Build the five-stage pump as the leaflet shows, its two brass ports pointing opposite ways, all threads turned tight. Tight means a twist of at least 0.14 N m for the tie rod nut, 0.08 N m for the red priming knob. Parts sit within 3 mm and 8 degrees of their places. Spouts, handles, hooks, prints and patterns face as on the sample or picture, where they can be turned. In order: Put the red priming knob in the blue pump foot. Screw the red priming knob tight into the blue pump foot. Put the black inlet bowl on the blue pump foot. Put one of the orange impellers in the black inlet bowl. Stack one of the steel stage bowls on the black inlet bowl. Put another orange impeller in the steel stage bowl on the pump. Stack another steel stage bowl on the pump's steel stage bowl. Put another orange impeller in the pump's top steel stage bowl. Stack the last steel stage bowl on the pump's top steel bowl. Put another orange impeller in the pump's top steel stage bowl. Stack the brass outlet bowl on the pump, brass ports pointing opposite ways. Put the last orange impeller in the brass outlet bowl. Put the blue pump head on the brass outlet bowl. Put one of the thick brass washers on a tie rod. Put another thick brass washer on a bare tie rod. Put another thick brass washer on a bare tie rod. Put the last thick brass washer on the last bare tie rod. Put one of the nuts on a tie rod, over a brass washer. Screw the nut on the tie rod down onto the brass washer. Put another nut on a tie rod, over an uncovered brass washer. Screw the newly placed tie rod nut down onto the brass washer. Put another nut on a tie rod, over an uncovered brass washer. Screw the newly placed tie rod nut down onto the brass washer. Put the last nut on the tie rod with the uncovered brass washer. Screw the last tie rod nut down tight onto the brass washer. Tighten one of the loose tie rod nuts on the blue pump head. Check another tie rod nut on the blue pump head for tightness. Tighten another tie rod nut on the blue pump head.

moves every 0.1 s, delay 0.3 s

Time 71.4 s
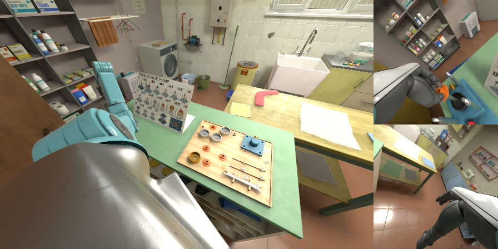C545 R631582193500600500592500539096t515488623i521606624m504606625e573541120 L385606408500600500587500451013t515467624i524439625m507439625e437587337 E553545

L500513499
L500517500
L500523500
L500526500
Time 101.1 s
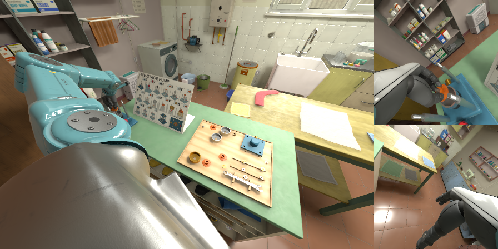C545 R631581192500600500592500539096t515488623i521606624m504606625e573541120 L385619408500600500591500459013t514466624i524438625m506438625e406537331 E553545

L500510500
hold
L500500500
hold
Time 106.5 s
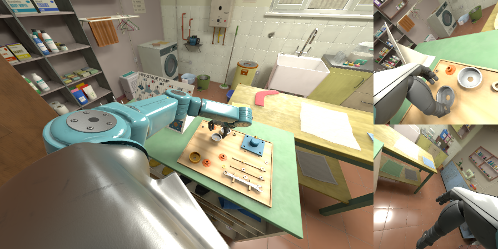C545 R631582193500600500592500539096t515488623i521606624m504606625e573541120 L541636372500600500564500423067t515494624i524412625m506412625e488569346 E553545

hold
L500509498
L500519497
L499521498e505507496
L500517499
L500510500
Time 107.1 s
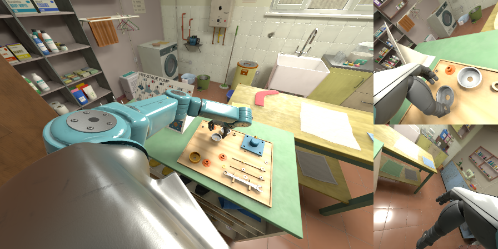C545 R631582193500600500592500539096t515488623i521606624m504606625e573541120 L541637371500600500564500423067t515494624i524412625m506412625e488570346 E553545

hold
hold
hold
hold
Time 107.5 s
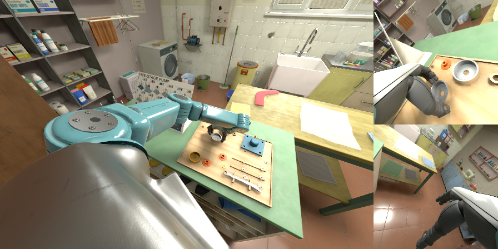C545 R631581192500600500592500539096t515488623i521606624m504606625e573541120 L541644371500600500564500423067t515494624i524412625m506412625e489572344 E553545

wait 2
Lt500493500i500507500m500505500
hold
Lt500493500m500505500
Lt500500501i500506500m500505500
Li500500501m500505500
Lm500505500
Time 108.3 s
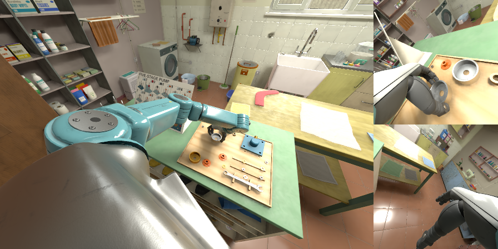C545 R631581192500600500592500539096t515488623i521606624m504606625e573541120 L541644371500600500564500423058t515490624i524417625m506416625e489573344 E553545

Lt500494500i500501500m500500499
Lt501487499i499505499m500502499
Lt501483498i499507499m500504499
Lt501486498
Lt501486498i500508499m500507499
hold
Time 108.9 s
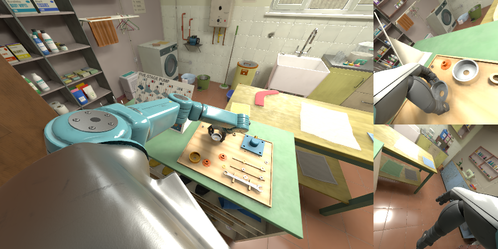C545 R631581192500600500592500539096t515488623i521606624m504606625e573541120 L541644371500600500564500423055t515489625i524419625m506419625e489572344 E553545

Lt500487499
Li499507500
hold
L500494500
L500482500
L495469501
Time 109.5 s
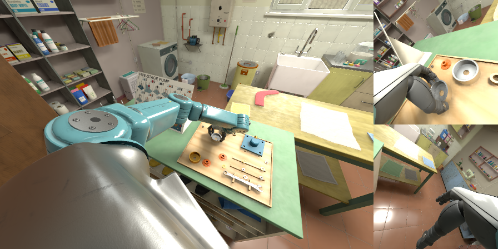C545 R631581192500600500592500539096t515488623i521606624m504606625e573541120 L541644371500600500564500423053t515488624i524420625m506419625e489573344 E553545

L485459503500499500500
L471462507500498500500
L457475511500497500500e458484516
L448485512500496501500e452485513
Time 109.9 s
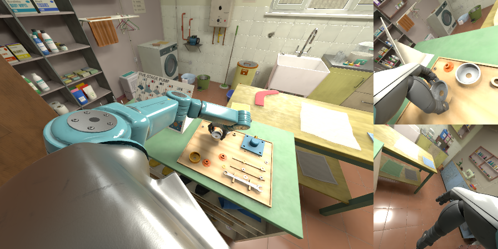C545 R631581192500600500592500539096t515488623i521606624m504606625e573541119 L540638371500600500564500423053t515488624i524420626m506419625e487570346 E553545

L445488512500496501500
L445488513500496500500
L446489513500496500500
L446488513499496500500
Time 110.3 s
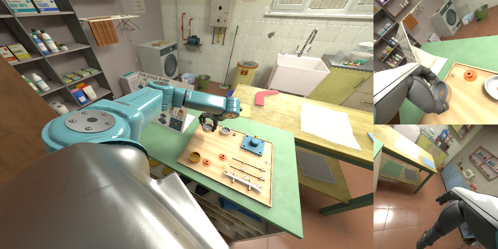C545 R631581192500600500592500539096t515488623i521606624m504606625e573541119 L524626375500600501567500426053t515488624i524420626m506419625e470563353 E553545

L446488512499497501500
L446488512500497501500
L446488513500496500500
L446488513500496500500
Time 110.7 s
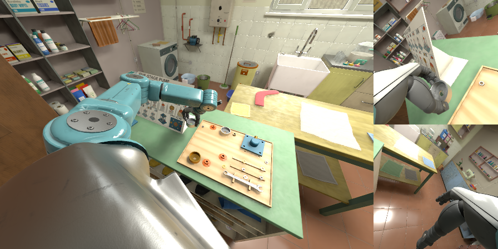C545 R631582192500600500592500539096t515488623i521606624m504606625e573541119 L501621380501600500571500430053t515488624i524420626m506419625e449557354 E553545

L446488513500496501500
L446488512500496501500
L446488512500496500500
L446488513500497500500
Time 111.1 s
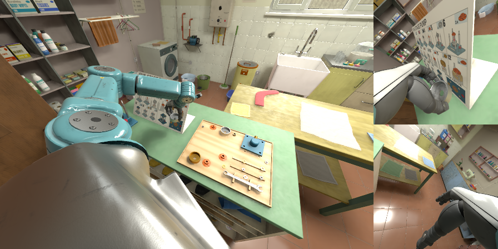C545 R631582192500600500592500539096t515488623i521606624m504606625e573541119 L478616385500600500574500433053t515488624i524420626m506419625e429549349 E553545

L446488513500497500500e472483477
L445488513500496500500e474486476
L446487513500496500500
L446488512500496501500t501486498m500506499
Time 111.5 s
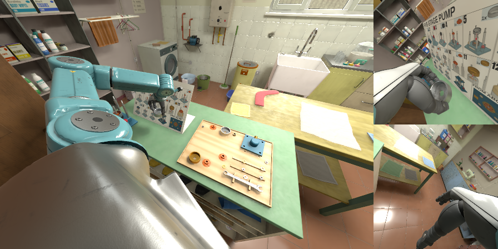C545 R631581192500600500592500539096t515488623i521606624m504606625e573541120 L455611391500600500578500437053t515488624i524420626m506419625e415540340 E553545

L446488512501496501500
L446488513501496500500
L446487513500497500500
L446488512500497500500
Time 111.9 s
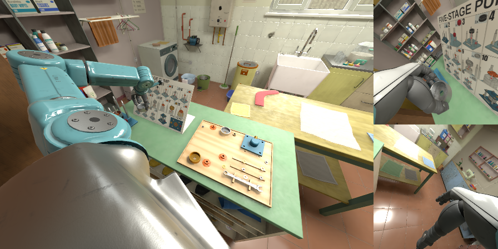C545 R631582192500600500592500539096t515488623i521606624m504606625e573541120 L432607396500600500581500442053t515488624i524420626m506419625e405534330 E553545

L446488512500496500500
L447488512500496501500
L449488512501497501500
L459495510501497500500e499506500
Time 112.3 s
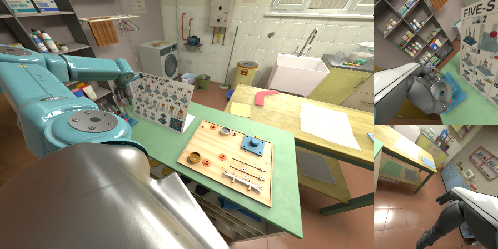C545 R631582192500600500592500539096t515488623i521606624m504606625e573541120 L409602402500600500584500446053t515488624i524420626m506419625e401531324 E553545

L474505506
L488509503
L496505501
hold
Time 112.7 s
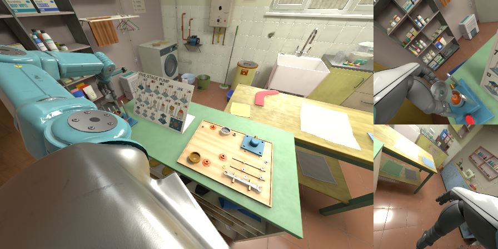C545 R631582193500600500592500539096t515488623i521606624m504606625e573541120 L388598406500600500587500450053t515488624i524420626m506419625e400531323 E553545

L500500500
hold
hold
hold
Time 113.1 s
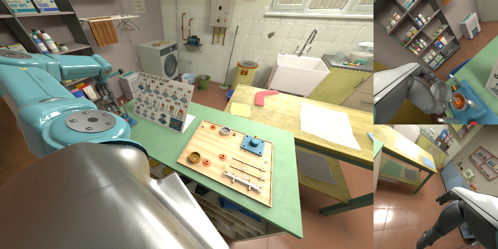C545 R631582192500600500592500539096t515488623i521606624m504606625e573541120 L385600407500600500587500451053t515488624i524420626m506419625e400532324 E553545

hold
L501509500
L501518501
L501521502
L500520501
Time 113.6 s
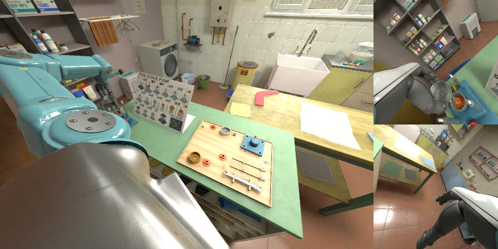C545 R631582193500600500592500539096t515488623i521606624m504606625e573541120 L385601407500600501587500451053t515488624i524420626m506419625e400533324 E553545

L500518500
L500517500
L500521500
L500525500
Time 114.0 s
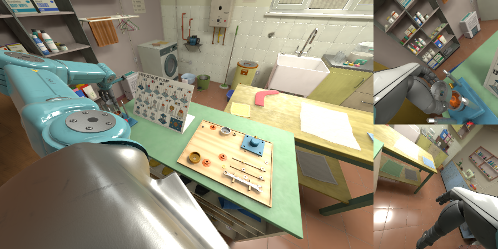C545 R631582192500600500592500539096t515488623i521606624m504606625e573541119 L385610408500600500587500451053t515488624i524420626m506419625e402535326 E553545

L500524500
L499520500
L500515499
L501510500
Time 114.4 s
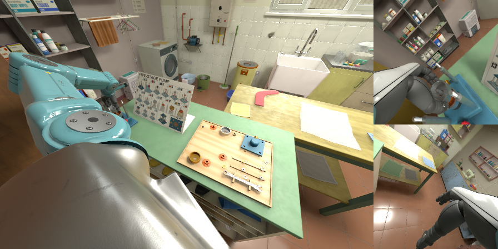C545 R631582192500600500592500539096t515488623i521606624m504606625e573541119 L385619408500600500587500451053t515488624i524420626m506419625e404537329 E553545

L500504500
hold
hold
Lt502486499
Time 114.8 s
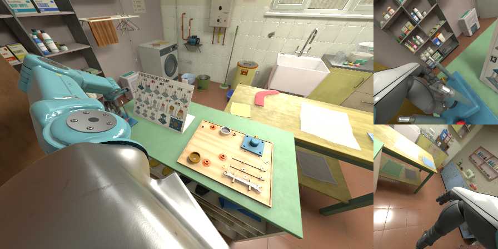C545 R631582192500600500592500539096t515488623i521606624m504606625e573541120 L385625408500600500587500451053t515488624i524420626m506419625e406539332 E553545

L500500500t502490499i499506499m500505499
Lt500497500i500502500m500502500
Lt499500500i500499500m500499500
Lt499501500i500498500m500498500
Lt499501500i500498500m500498500
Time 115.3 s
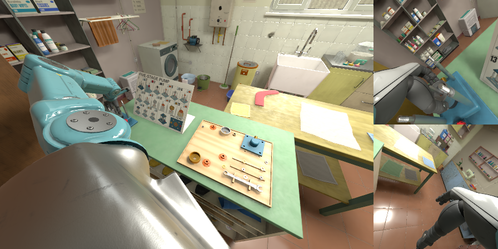C545 R631582192500600500592500539096t515488623i521606624m504606625e573541120 L385625408500600501587500451053t516488624i524420626m506419625e406539332 E553545

Lt500502500i500497500m500497500
Lt500505500i500495500m500495500
Lm500496500
Lt500503500
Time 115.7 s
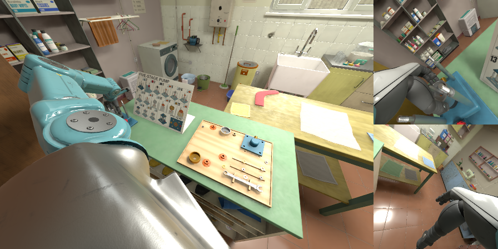C545 R631582193500600500592500539096t515488623i521606624m504606625e573541120 L385625408500600501587500451057t515490624i524417626m506417625e406539332 E553545

hold
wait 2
L500489500t500494500i500505500m500506500
L500475500t500488500i500511500m500511500
L500460499t500488500i500512500m500512500
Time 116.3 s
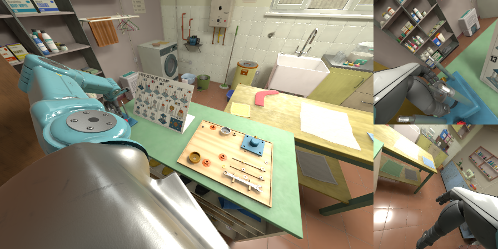C545 R631582193500600500592500539096t515488623i521606624m504606625e573541120 L385625408500600500587500451066t515494624i524413626m506413625e407539332 E553545

L501451499t500489500i499512500m500512500
L505448499500501500500t500490500i499511500m500511500e489487483
L513453497499502500500t500491500i500506500m500505500e491490485
L530473492499504500500t500497500i500505500m500504500
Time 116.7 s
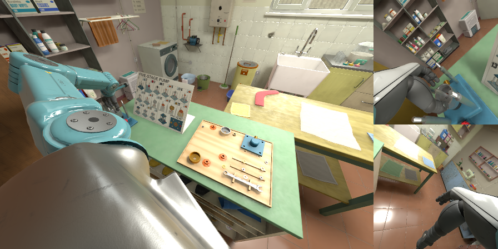C545 R631582192500600500592500539096t515488623i521606624m504606625e573541120 L385616408500600501587500451048t515485624i524422626m506422625e404536329 E553545

L546494488500507500500t500497500m500502500
L554505487500508500500t500499499i500503499
L555506486500508500500t500493499i500504499m500504499
L555506486500509500500t500499500i500501500m500501500
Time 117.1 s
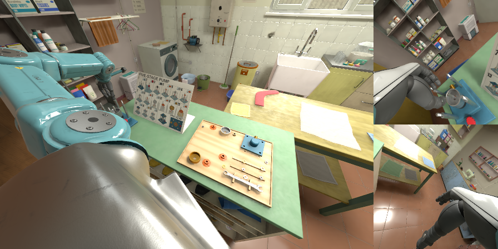C545 R631582193500600500592500539096t515488623i521606624m504606625e573541120 L391597406500600500585500448029t515475624i524431626m506431625e400531323 E553545

L554506485499509499500t500495499i500502500m500502499
L554506485499509499500t500502501i500498501m500498501
L554507485499509500500
L555507486500510500500i500498500
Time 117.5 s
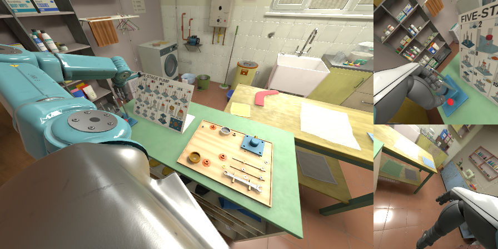C545 R631582192500600500592500539096t515488623i521606624m504606625e573541120 L414599400499600501578501438021t515471624i524435625m506435625e400530322 E553545

L554507486500510499500t500501500e511512516
L554507485499511499500
L554507485499511500500
L554507485500512500500
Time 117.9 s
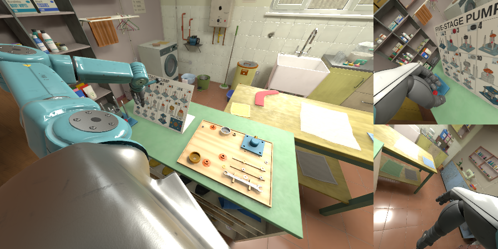C545 R631582193500600500592500539096t515488623i521606624m504606625e573541120 L437602394499600501569501428025t515473625i524434626m506433626e403532328 E553545

L554508484500512500500
L554508484499513500500
L554508484499514500500
L553509486500514499500
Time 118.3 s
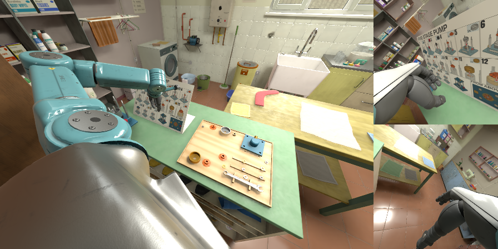C545 R631581192500600500592500539096t515488623i521606624m504606625e573541120 L460605387500600500556501417025t515473624i524433625m506433626e410537336 E553545

L554510487500515499500
L554512491500515500500
L554514495500515500500
L554516500500515500500e538516513
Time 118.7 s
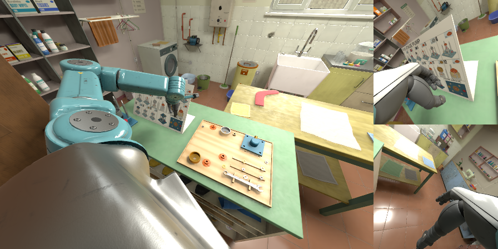C545 R631581192500600500592500539096t515488623i521606624m504606625e573541120 L483608381500600500539500408025t515473624i524433625m506433626e422544345 E553545

L553517504500516499500
L551518510500515499500
L549521515500514500500
L547522521500514500500
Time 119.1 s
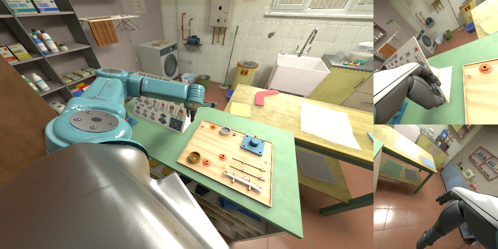C545 R631581192500600500592500539096t515488623i521606624m504606625e573541120 L506614378499600500518500402025t515473624i524433625m506433626e438553352 E553545

L544524525500514499500
L539525528500513499500e534511499
L532526527501510499500
L520525518501506499500
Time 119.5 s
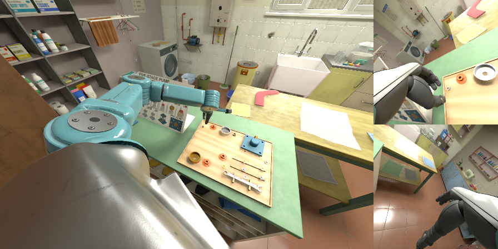C545 R631582192500600500592500539096t515488623i521606624m504606625e573541120 L527623384499600499496499400025t515473624i524433625m506433626e454560354 E553545

L507523507
L499514502
L498506501
hold
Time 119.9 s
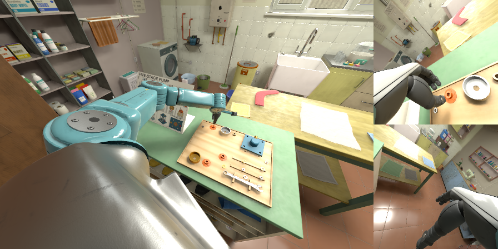C545 R631581192500600500592500539096t515488623i521606624m504606625e573541119 L541633394499600499482499402025t515473624i524433625m506433626e467565353 E553545

hold
hold
hold
hold
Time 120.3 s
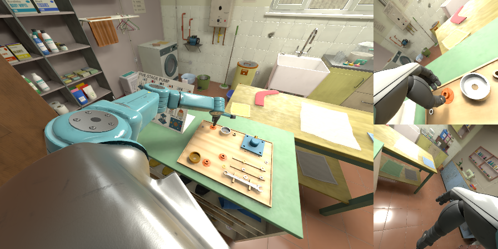C545 R631581192500600500592500539096t515488623i521606624m504606625e573541120 L541637394500600500481500402025t515473624i524433625m506433626e468566352 E553545

L500509501500499500500
L500518501500498500500
L500520500
L500516500
L500509500
hold
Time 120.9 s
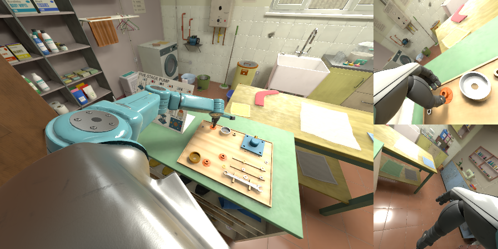C545 R631581192500600500592500539096t515488623i521606624m504606625e573541120 L541641395500600500483500401025t515473624i524433625m506433626e470568351 E553545

L500501500
hold
hold
hold
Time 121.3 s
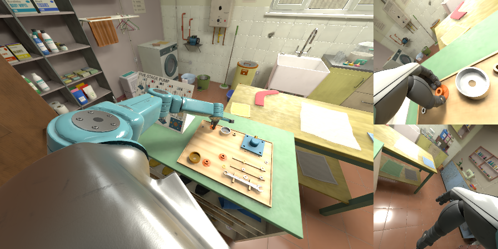C545 R631581192500600500592500539096t515488623i521606624m504606625e573541120 L541645395500600500483500401025t515473624i524433625m506433626e471570350 E553545

Lm500500499
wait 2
Lt500495500i500504500m500504500
hold
Lt500495500i500505500
Lt500500499i500501500m500499500
Lt500495498i500502499m500502499
Lt501489497i499504498m500505498
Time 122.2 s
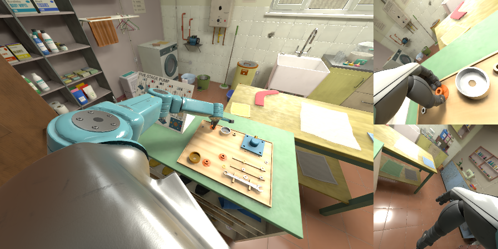C545 R631581192500600500592500539096t515488623i521606624m504606625e573541120 L541645395500600500483500401019t515470624i524436625m506436625e471570350 E553545

Lt501485496i499507498m500507498
hold
Li499507498
Li499508498m499507498
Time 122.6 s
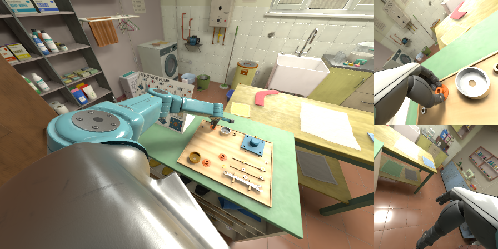C545 R631581192500600500592500539096t515488623i521606624m504606625e573541120 L541645395500600500483500401015t515468623i524438625m506437625e471570350 E553545

hold
hold
L500487500
L499474499
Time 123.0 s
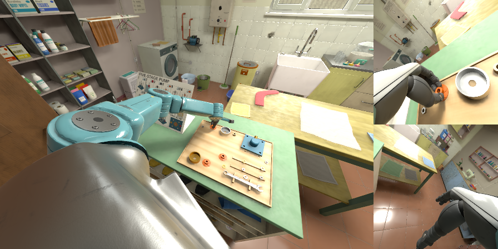C545 R631581192500600500592500539096t515488623i521606624m504606625e573541120 L541645395500600500483500401013t515466623i524438625m506438625e471570350 E553545

L494461496500498500500e485480508
L486456491500495500500e479477508
L473459485500491500500
L462465480500487500500
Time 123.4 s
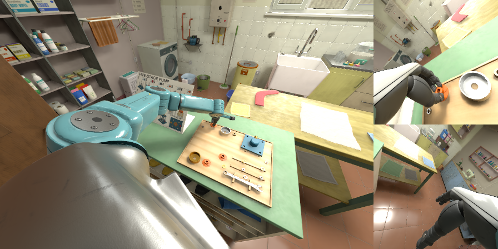C545 R631581192500600500592500539096t515488623i521606624m504606625e573541119 L540638394500600500483500401012t515466624i524438625m505439625e469568351 E553545

L454471480499485501500
L450473483499485501500
L448476488499485501500
L446478492500484500500
